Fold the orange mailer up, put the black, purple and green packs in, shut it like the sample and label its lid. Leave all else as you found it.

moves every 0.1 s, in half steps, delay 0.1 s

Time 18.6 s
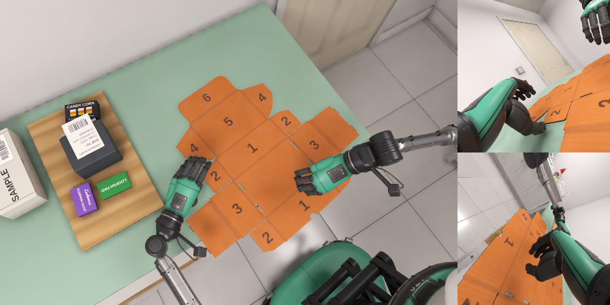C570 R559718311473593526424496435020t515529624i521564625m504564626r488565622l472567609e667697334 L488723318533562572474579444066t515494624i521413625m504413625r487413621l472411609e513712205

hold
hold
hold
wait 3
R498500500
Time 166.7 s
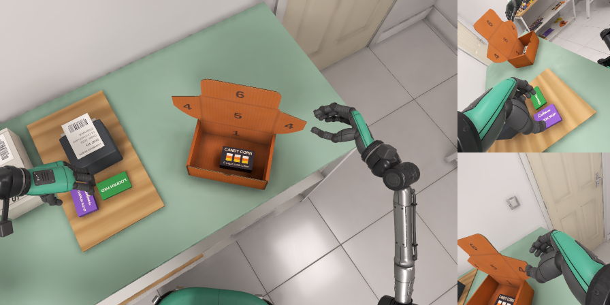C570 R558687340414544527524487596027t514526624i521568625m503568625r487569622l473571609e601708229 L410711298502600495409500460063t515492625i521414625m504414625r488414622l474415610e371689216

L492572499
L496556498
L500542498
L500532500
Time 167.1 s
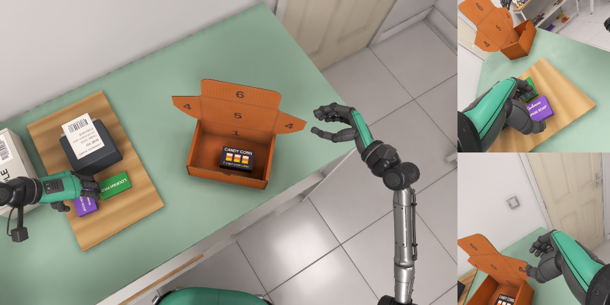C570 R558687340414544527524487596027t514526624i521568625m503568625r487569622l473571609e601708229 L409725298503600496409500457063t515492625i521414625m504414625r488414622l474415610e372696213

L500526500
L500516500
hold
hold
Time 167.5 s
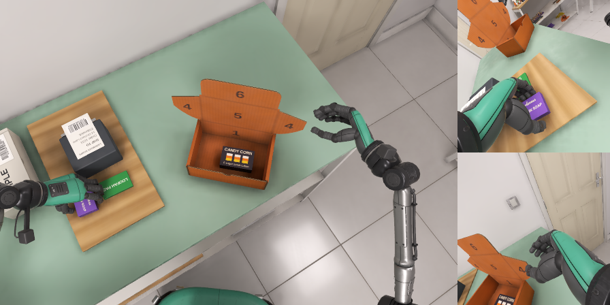C570 R558687340414544527524487596027t514526624i521568625m503568625r487569622l473571609e601708229 L409729298502600496409500458063t515492625i521414625m504414625r488414622l474415610e373697213

Lt500498500i500503500m500503500r500503500l499497499
Lt500492500i500509500m500508500r500508500l499503499
Lt500489500i500512500m500512500r500512500l499506499
Lt500489500i500512500m500512500r500512500
Lt500501500i499500500m500501500r500505500l499506499
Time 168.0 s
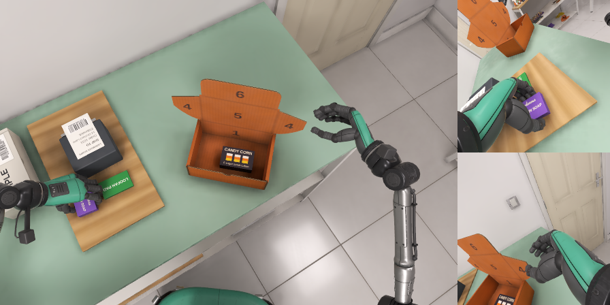C570 R558687340414544527524487596027t514526624i521568625m503568625r487569622l473571609e601708229 L409729298502600496409500458049t515486625i521423625m504422626r488422622l473420610e373697213

Lt500494499i500501499r500501500
Lt500487498i500502499m500499499r500501500
Lt500483497i500506499m500503499
Lt499485498r500502499
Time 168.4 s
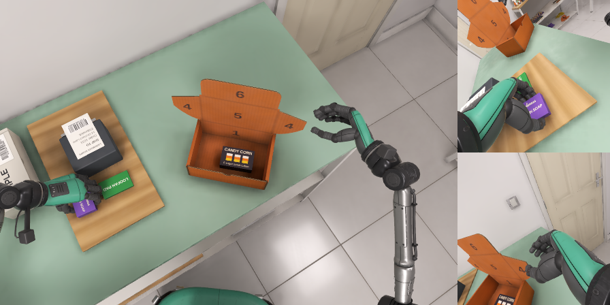C570 R558687340414544527524487596027t514526624i521568625m503568625r487569622l473571609e601708229 L409729298502600496409500458048t516486624i521422625m504422625r487423622l472424609e373697213

Lt499485498i500509499m500506499l500502500
hold
Lr501502500
hold
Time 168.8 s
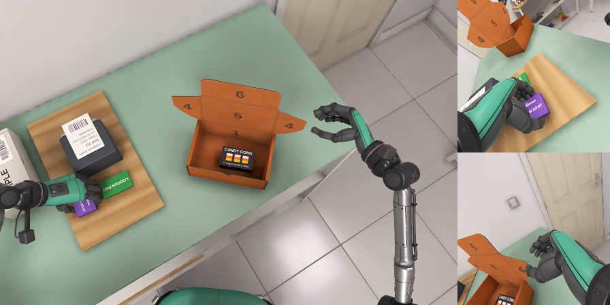C570 R558687340414544527524487596027t514526624i521568625m503568625r487569622l473571609e601708229 L409729298502600496409500458047t516485624i521423625m504423625r488423622l472426609e373697213

hold
hold
hold
L500498500
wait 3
L502466496e492480503
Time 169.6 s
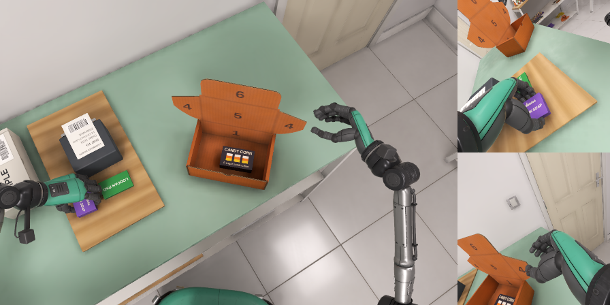C570 R558687340414544527524487596027t514526624i521568625m503568625r487569622l473571609e601708229 L409729298502600496409500458047t516485624i521423625m504423625r488423622l472426609e373697213

L504432494e490472505
L511408491
L519404489
L530424500498502500500
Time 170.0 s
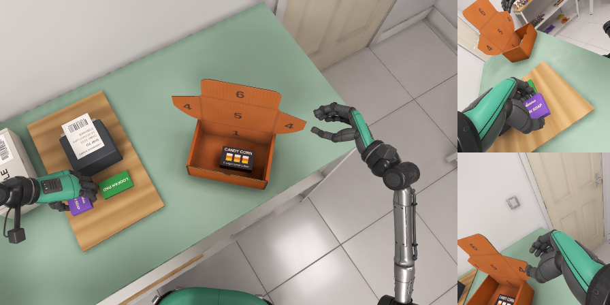C570 R558687340414544527524487596027t514526624i521568625m503568625r487569622l473571609e601708229 L411713297502600496409500458047t516485624i521423625m504423625r488423622l472426609e371691214

L539452513498504500500
L540468521500504500500
L538476521500504498500
L536484521500504498500e507492537
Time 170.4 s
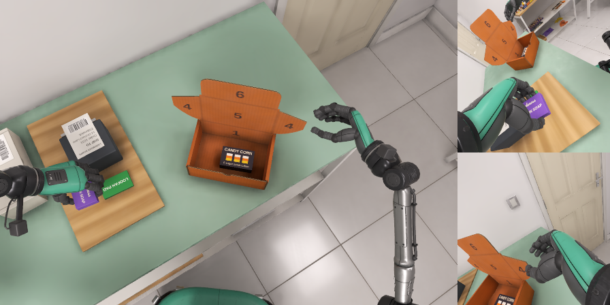C570 R558687341414544527524488596027t514526624i521568625m503568625r487569622l473571609e601708229 L419705300502600495408500461047t516485624i521423625m504423625r488423622l472426609e369678220

L540492525502504498500e518534548
L544494528502506498500
L544494528500506500500
L559496535500508500500
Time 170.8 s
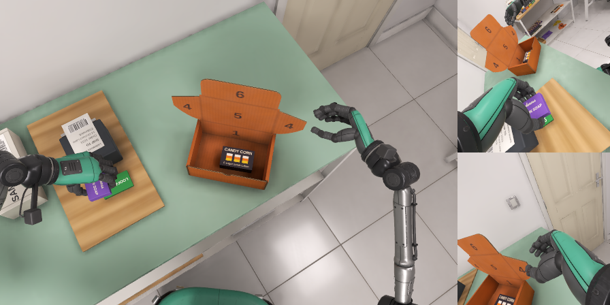C570 R558687341414544527524487596027t514526624i521568625m503568625r487569622l473571609e601708229 L428704305502600495407500464047t516485624i521423625m504423625r488423622l472426609e374686230

L582496549502512500500
L598496556502514500500
L600496558502514500500
L600498558500514500500
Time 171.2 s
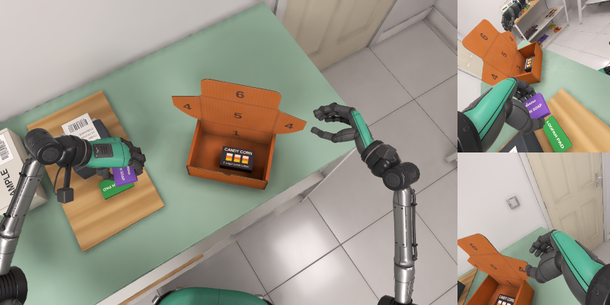C570 R558687341414544527524488596027t514526624i521568625m503568625r487569622l473571609e601708229 L446703315502600495404500473047t516485624i521423625m504423625r488423622l472426609e388693249

L598498558500514500500
L598498556502514500500
L598498552502514498500
L603500538502514498500t498485498i499508499m501505499r500502499
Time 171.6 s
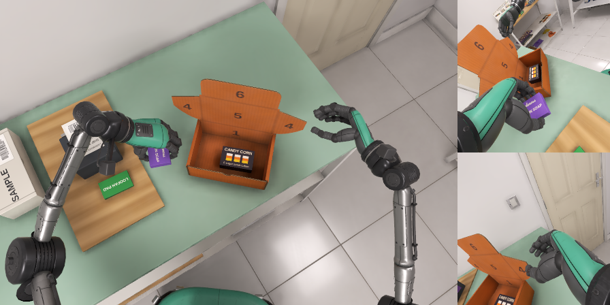C570 R558687341414544527524487596027t514526624i521568625m503568625r487569622l473571609e601708229 L467703327501600494401500484047t516485624i521423625m504423625r488423622l472426609e406692264

L607502520502516500500
L610504507502516500500
L612504499502516498500e570486530
L611508497502516498500
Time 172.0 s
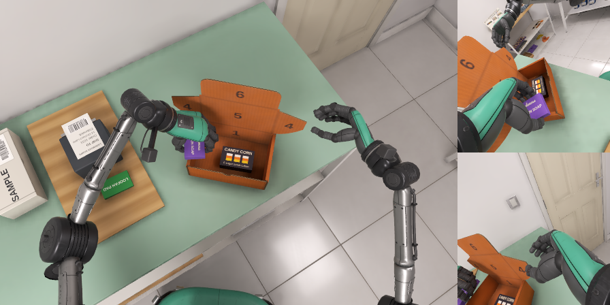C570 R558687341414544527524487596027t514526624i521568625m503568625r487569622l473571609e601708229 L490703329500600495400500495047t514485624i521423625m504423625r488422621l472426609e422689271

L604514498502516498500
L590530499500512498500t501485498r500502500
L574548498500508500500
L546564498
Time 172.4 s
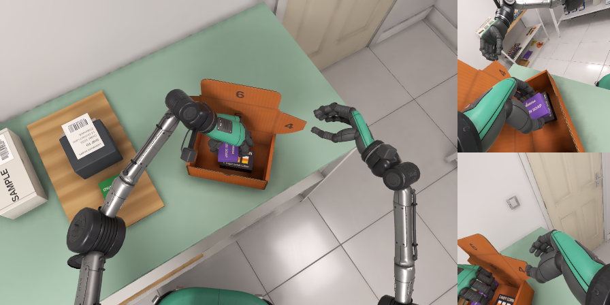C570 R558687341414544527524487596027t514526624i521568625m503568625r487569622l473571609e601708229 L511711328499600494400500505047t515485624i521423625m504423625r488422622l472426609e436689274

L522572498
L506564500
L500546498t500487498i500507499m500504499
L500524498t500495500i500503500m500502500r500501500
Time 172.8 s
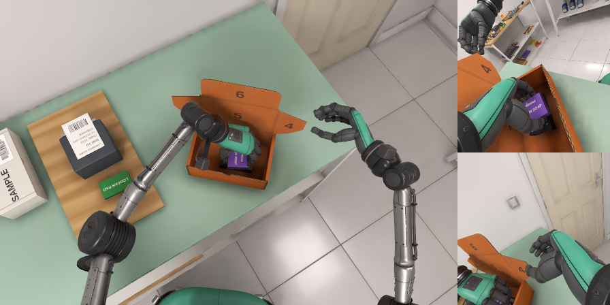C570 R558687341414544527524488596027t514526624i521568625m503568625r487569622l473571609e601708229 L512722328500600495400500505048t515485624i521423625m504423625r488422622l472426609e437694272

L500510500t500501500i500499500m500499500r500499500
Lt500501500l500499500
L498502500t500501500i500498500m500497500r500497500l500497500
Lt500502500i500497500m500497500r500497500l500496500
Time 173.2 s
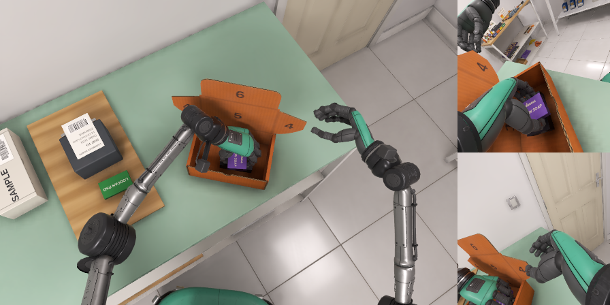C570 R558687340414544527524487596027t514526624i521568625m503568625r487569622l473571609e601708229 L512723328500600495400500505051t515488625i521422625m504422625r488421622l472425609e437695272

Lt500504500i500495500m500494500r500495500l500494500
Lt500505500i500494500m500491501r500494500l500488500
Lt500503500m500490501l500490500
Lm500491501
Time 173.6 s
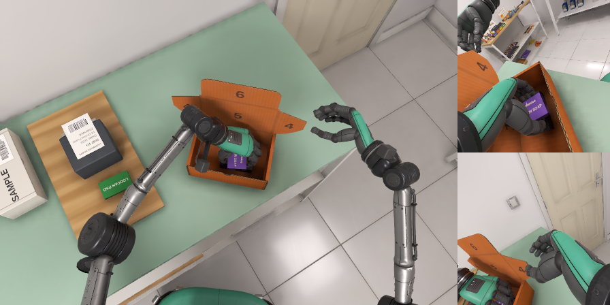C570 R558687340414544527524487596027t514526624i521568625m503568625r487569622l473571609e601708229 L512723328500600495400500505062t515492625i521416625m504416625r488415622l472412609e437695272

hold
Lm499495500
hold
hold
Lm500498501
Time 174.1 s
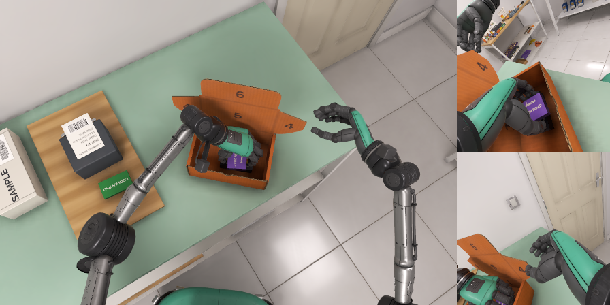C570 R558687340414544527524487596027t514526624i521568625m503568625r487569622l473571609e601708229 L512723328500600495400500505064t515492625i521415625m504412625r488414622l472412609e437695272

hold
L496490502m500499501
L484456503
L465422505m500502500
L441412505m500503500
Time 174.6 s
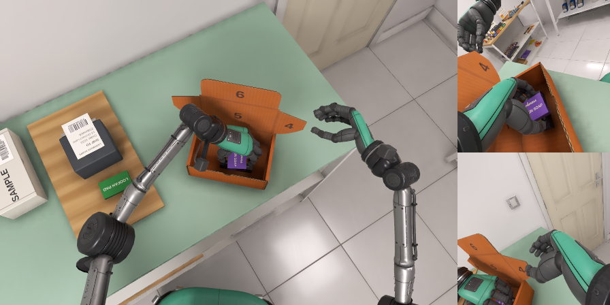C570 R558687341414544527524488596027t514526624i521568625m503568625r487569622l473571609e601708229 L510718328500600495400500505064t515492625i521415625m504411626r488414622l472412609e435692273

L423426504500498500500t500505500i500494500m500498500r500495500l500496499
L405450505498492500500t500510500i500489500m500491500r500489500l500492497e436484495
L393470506498486500500t500515500i500485501m500486500r500485500l500488495
L387482509498480500500t500516498i500487499m500484499r500484500l500488495
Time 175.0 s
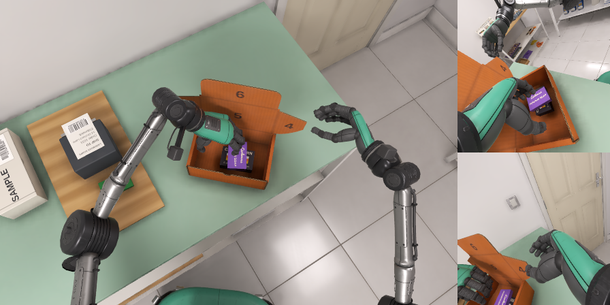C570 R558687340414544527524488596027t514526624i521568625m503568625r487569622l473571609e601709229 L490704330500600495400500499083t515502625i521404626m504405626r487404622l472405606e423688272

L385488507498478500500i500492499l499491496
L387492503498476500500i500496499
L392496496500478500500
L399500478500478502500i500497499
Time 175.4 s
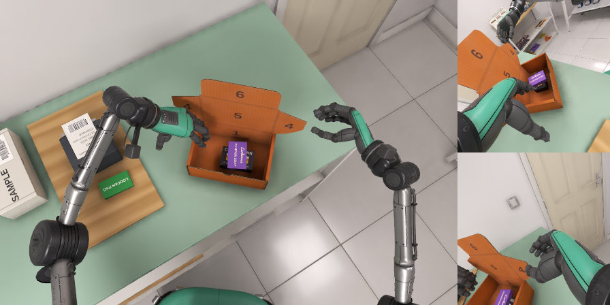C570 R558687340414544527523487596027t514526624i521568625m503568625r487569622l473571609e601708229 L470702331502600494401501485096t515512623i521397625m504394625r487394622l472396602e408690266

L405504458498478502500
L410506447498480500500
L412508445498480500500e418504425
L414510445498480500500
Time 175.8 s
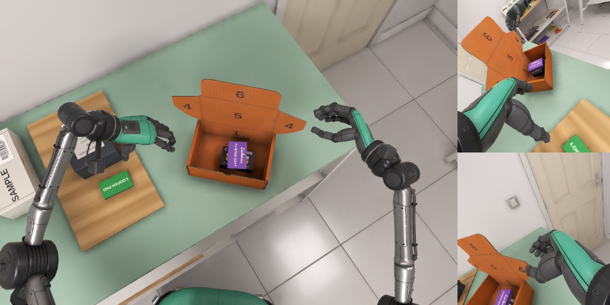C570 R558687341414544527523487596027t514526624i521568625m503568625r487569622l473571609e601709229 L450703323503600495405501470096t515512623i521395624m504394625r487394622l472396602e391693253

L414508445498480500500
L412508445498480500500
L422508452498482500500
L454504470
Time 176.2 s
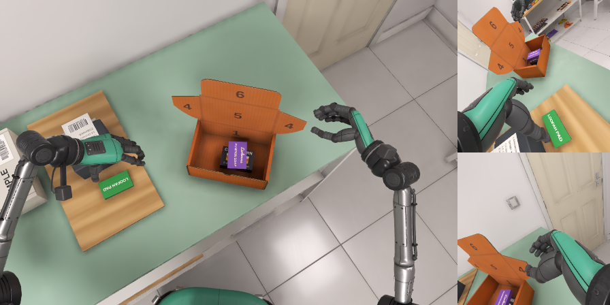C570 R558687341414544527523487596027t514526624i521568625m503568625r487569622l473571609e601709229 L432705313504600494410501456096t515512623i521395624m504394625r487394622l472396602e376689234

hold
L502500500498500502500
hold
hold
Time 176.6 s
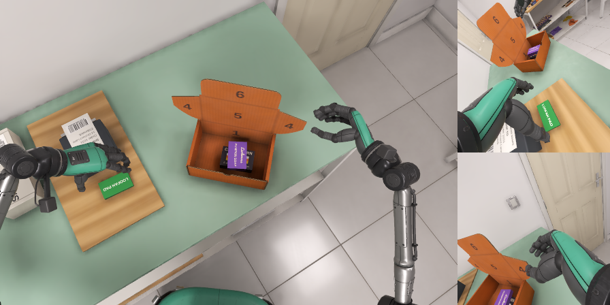C570 R558687341414544527524488596027t514526624i521568625m503568625r487569622l473571609e601709229 L428706310503600494411500454096t515512623i521395624m504394625r487394622l472396602e375688233

hold
hold
hold
hold
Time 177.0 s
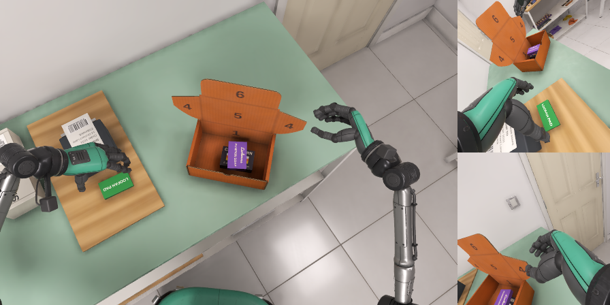C570 R558687341414544527524487596027t514526624i521568625m503568625r487569622l473571609e601709229 L428706310503600493411500454096t515512623i521395624m504394625r487394622l472396602e375688233

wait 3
L502542502
L506582502
L506598502500498500500
L504582502
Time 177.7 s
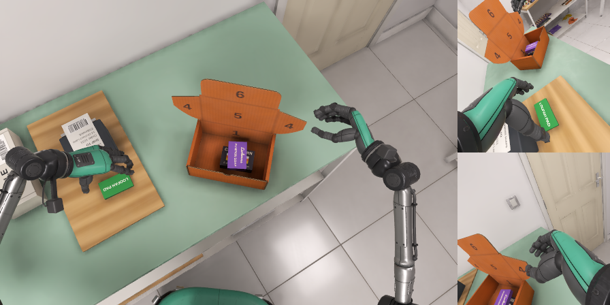C570 R558687340414544527524487596027t514526624i521568625m503568625r487569622l473571609e601709229 L429716311503600493412500453096t515512623i521395624m504394625r487394622l472396602e375691230

L502562500
L502544500
L500528500
L500518500
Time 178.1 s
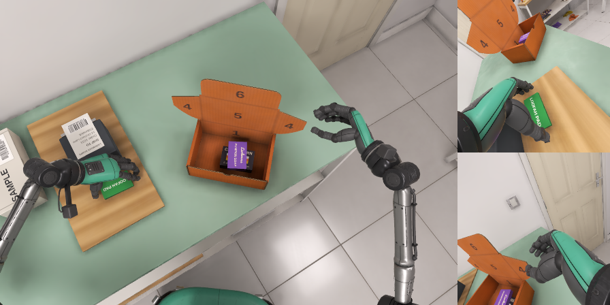C570 R558687340414544527524487596027t514526624i521568625m503568625r487569622l473571609e601709229 L430728311503600494412500453096t515512623i521395624m504394625r487394622l472396602e375693228

L500508500
L500506498m500500501
hold
Lt500491502i500503501m500505501r500502500l500502501
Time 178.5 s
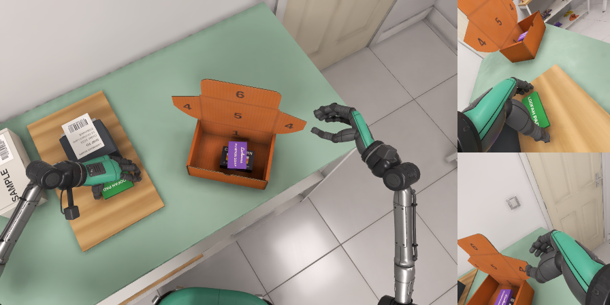C570 R558687340414544527524487596027t514526624i521568625m503568625r487569622l473571609e601709229 L430730311504600495412501452096t515512623i521395624m504394625r487394622l472396602e375693228

Lt500486502i500508501m500510501r500508500l501506503
Lt500483501i500512501m500513500r500511500l501508504
Li500512500m500513500r500511500l500505503
Lt500502500i500501500m500513501r500511500
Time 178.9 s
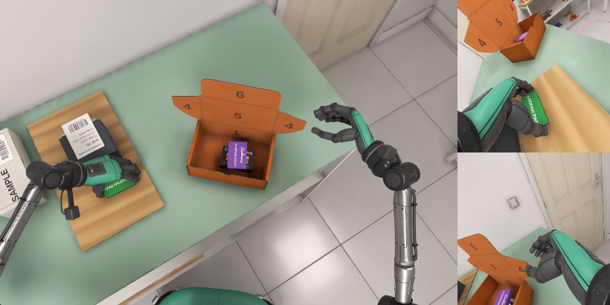C570 R558687340414544527524487596027t514526624i521568625m503568625r487569622l473571609e601709229 L430730311504600495412501453083t515499624i521403625m504399624r487402622l473402606e375693228

Lt500495501i500501501m500501501r500499500l500504502
Lt500488501i500504501r501500500
Lt500482501i500507501m500502501r500501500
Lt500483500i500510501m500504501r500503500
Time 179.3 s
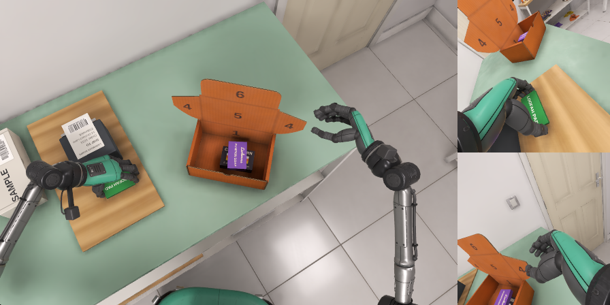C570 R558687340414544527524487596027t514526624i521568625m503568625r487569622l473571609e601709229 L430730311504600495412501452081t515499625i521403625m504402625r488403622l472406608e375693228

Lt500485500m500505501
Lr500504500
hold
hold
L500474496
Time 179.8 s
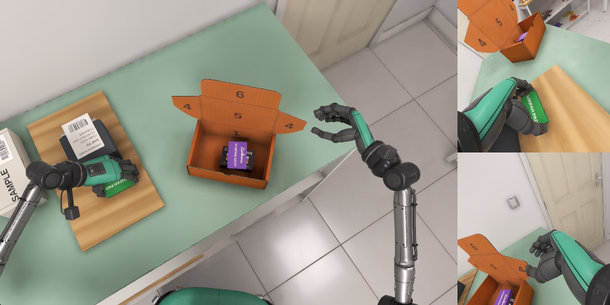C570 R558687340414544527524487596027t514526624i521568625m503568625r487569622l473571609e601709229 L430729311504600495412501453080t515498625i521404625m504403625r487404621l472407608e375693228

L503440492
L509406491
L521400490500502500500r500505501
L542410505500506500500
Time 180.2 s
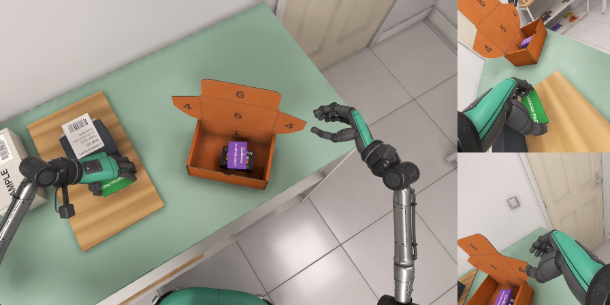C570 R558687341414544527524487596027t514526624i521568625m503568625r487569622l473571609e601709229 L431716310503600494412500453080t515498625i521404625m504403625r487404621l472407608e375690230

L562432527500512500500
L581460546498518500500m500503500r501503500
L592480555500522500500
L598490558500524500500
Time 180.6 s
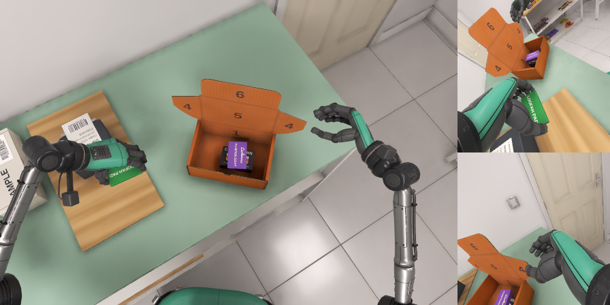C570 R558687340414544527524487596027t514526624i521568625m503568625r487569622l473571609e601709229 L445704315503600493408500462079t516498625i521404626m504404625r487405622l472407608e388694248

L598494558500524500500
L598494556502524500500
L600496550502524500500e587476565
L604498534502522500500
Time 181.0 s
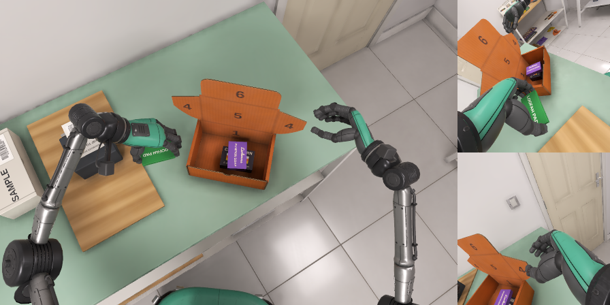C570 R558687341414544527524487596027t514526624i521568625m503568625r487569622l473571609e601708229 L465703327501600493402500479079t516498625i521404626m504404625r488404622l472407608e407691265

L607502518502520500500
L612506505502518498500
L612504501502518498500
L608510498502518498500
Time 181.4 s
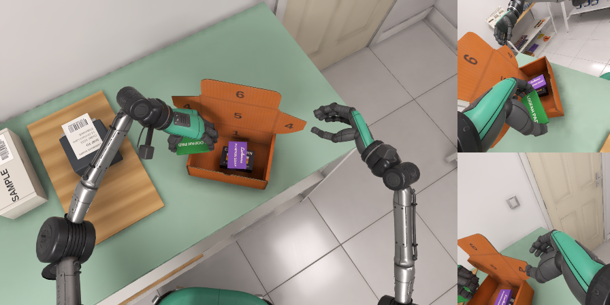C570 R558687340414544527524487596027t514526624i521568625m503568625r487569622l473571609e601708229 L488703330500600493400500493079t516498625i521404626m504404625r488404622l472407608e423688272

L604516498500516498500
L590534501500512500500
L572548504502508500500
L544556501
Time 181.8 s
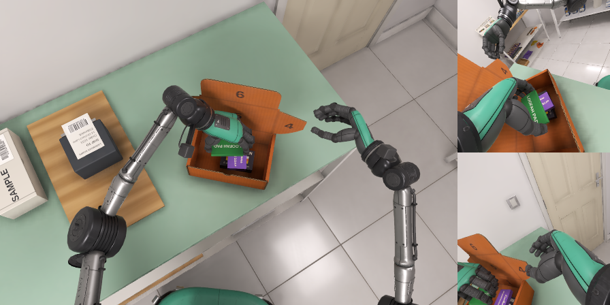C570 R558687340414544527524487596027t514526624i521568625m503568625r487569622l473571609e601708229 L510710330499600493400499504079t516498625i521404626m504404625r488404622l472407608e438687274

L520552500
L504540500
L500524500t500488500i500507501m500502500r500503500
L500512500t500496500i500502500m500501500r500501500
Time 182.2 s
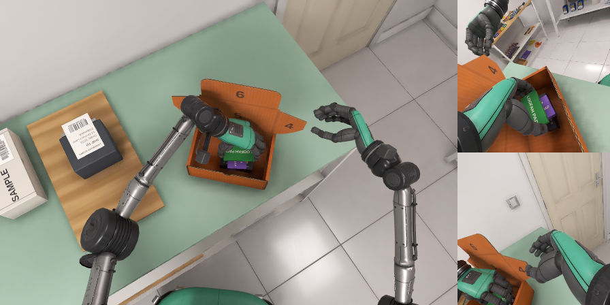C570 R558687341414544527524487596027t514526624i521568625m503568625r487569622l473571609e601708229 L512718330500600493400500505080t516498625i521404626m504404625r488404621l472407608e440691273

Lt500501500i500499500m500499500r500499500
Lt500501500i500498500m500498500r500498500l500499499
Lt500501500i500498500m500498500r500498500l500498499
L498500498t500502500i500498500m500497500r500497500l500497499
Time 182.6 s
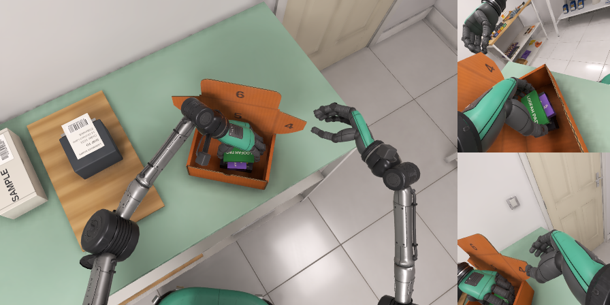C570 R558687340414544527524487596027t514526624i521568625m503568625r487569622l473571609e601708229 L513719330500600493400500504084t516501624i521402625m504402625r487403621l473407608e440691273

Lt500507500i500496500m500495500r500495500l499493497
Lt500508500i500496500r500495500l499493497
Lt500505500m500498500l499493497
hold
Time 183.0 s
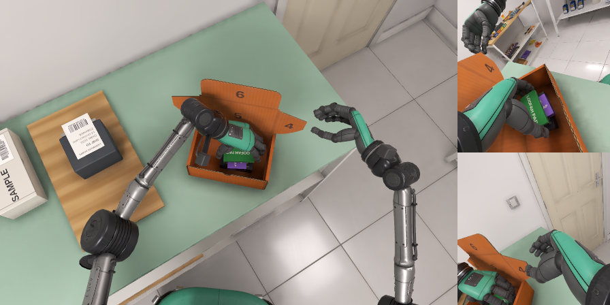C570 R558687340414544527524487596027t514526624i521568625m503568625r487569622l473571609e601708229 L512719330500600493400500504096t515508624i521397625m504397625r487398621l472402605e439692273

Li500501500
hold
L500498500
hold
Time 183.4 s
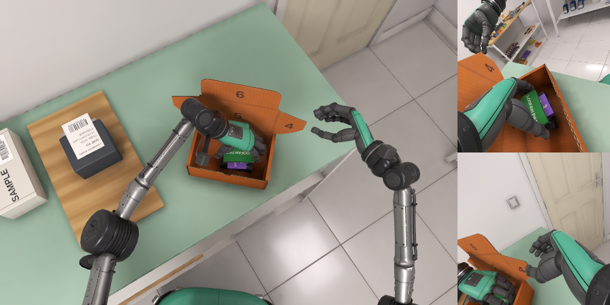C570 R558687340414544527524487596027t514526624i521568625m503568625r487569622l473571609e601708229 L512719330500600493400500504096t515508624i521398625m504397625r487397621l472399604e439692273

hold
L488466495498498500500
L472434494498496498500e471478506
L444424498496488494500
L424442502493478491500t500497500i500504500m500503500r500503500l500503501
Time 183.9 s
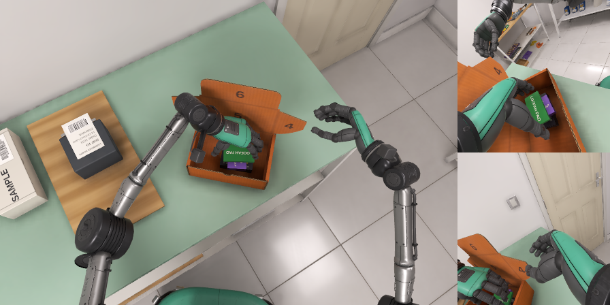C570 R558687340414544527524487596027t514526624i521568625m503568625r487569622l473571609e601708229 L507709329502600492400502501096t515508624i521398625m504397625r487397621l472399604e434689274

L421458508489472489500t500492500i500509500m500508500r500509500l500507503
L433472511487468489500t499488500i500512500m500512500r500512500l500511504
L445482512487466489500t499489500i500512500m500512500r500512500l500512503
L451486510487466489500t500489500i500512500m500512500r500512500l500512501
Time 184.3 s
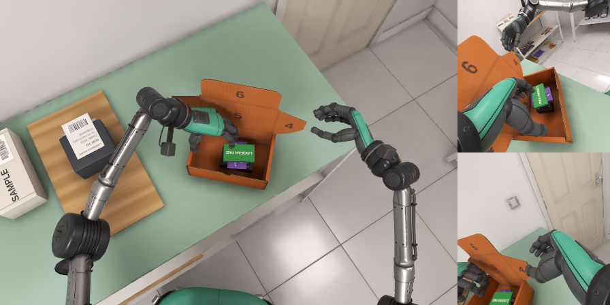C570 R558687341414544527523487596027t514526624i521568625m503568625r487569622l473571609e601708229 L493702331512598486403509478072t515497625i521411625m504409625r487409621l473414610e422691271

L453488510487466487500t500488500i500512500m500512500r500512500
L455488511487464487500t500489500i500512500m500512500r500512500
L455488511487464487500t500490500i500512500m500512500r500512500l499505499
L455488511487464487500t500490500i500507500m500512500r500511500l499508499
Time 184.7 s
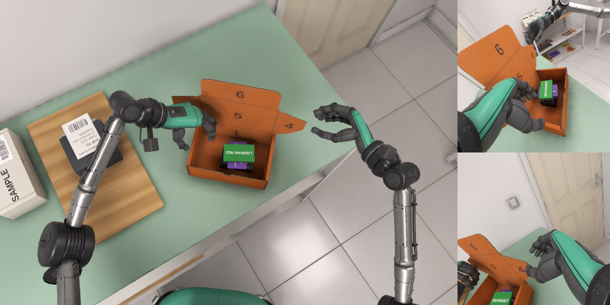C570 R558687340414544527523487596027t514526624i521568625m503568625r487569622l473571609e601708229 L484700333525595481413514453045t515484625i521425625m504424625r487424622l473422610e414694267

L455486511487466487500t500491500i500505500m500505500r500505500l500503500
L453488508487466487500t500497500i500503500m500504500r500504500l500504500
L453488508487464487500t500496500m500502500
L453488508487464487500t500497499i500503499m500503499e460504475
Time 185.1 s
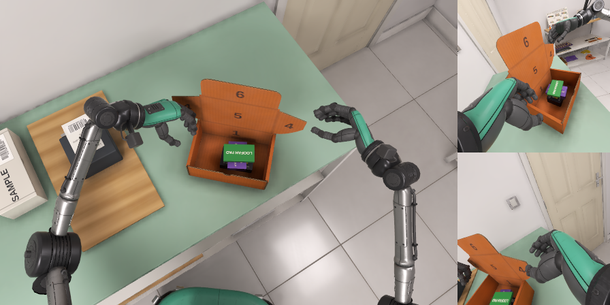C570 R558687341414544527523487596027t514526624i521568625m503568625r487569622l473571609e601708229 L475697336539590480429516431031t515477625i521431625m504431625r487431622l473428609e406697262

L455488509487466489500t500498500i500501500m500501500
L455488511489466489500t500499500
L459488511489464487500
L461486513487464487500
